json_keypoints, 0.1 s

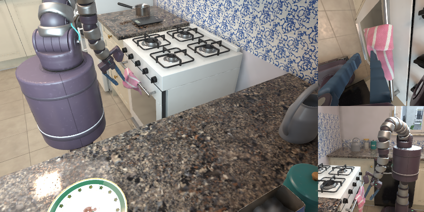R 379 379 735, 43 5 -90, 90 -2 43, 37. Camera -20 -917 1542, 36 70 -61, 88 -47 -1
{"arm": {"points": [327.2, 373.9, 843.2, 353.0, 380.0, 722.7, 404.1, 378.9, 746.9]}}

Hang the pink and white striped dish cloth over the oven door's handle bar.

{"arm": {"points": [324.6, 373.5, 846.9, 337.1, 380.0, 720.3, 414.7, 378.3, 756.9]}}
